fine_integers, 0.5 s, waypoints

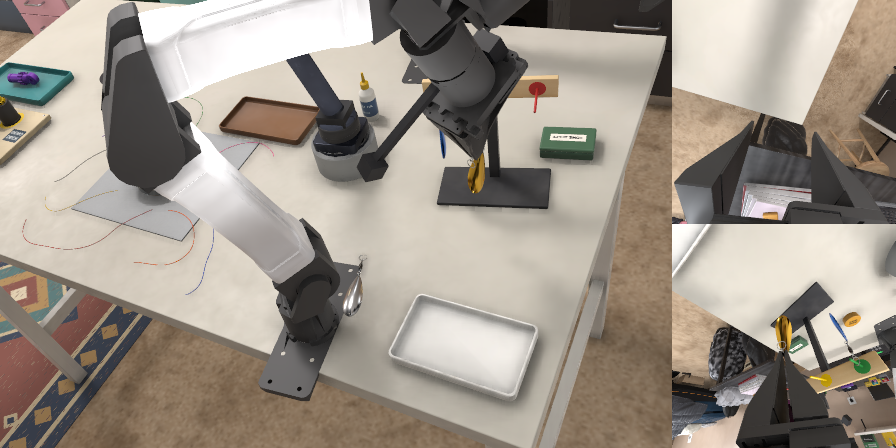R 237 -124 155, 20 42 -89, -86 51 5, 4. L 398 296 112, -5 2 -100, 0 100 2, 75. Camera 397 -670 662, -40 58 -71, 91 35 -22
23745,-12421,15477,-13297,23762,3902,410,39781,29623,11246,44,-30878,-261,7500

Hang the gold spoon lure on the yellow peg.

24749,-10729,18479,-15315,21755,4316,212,39778,29609,11242,38,-30876,-261,7500
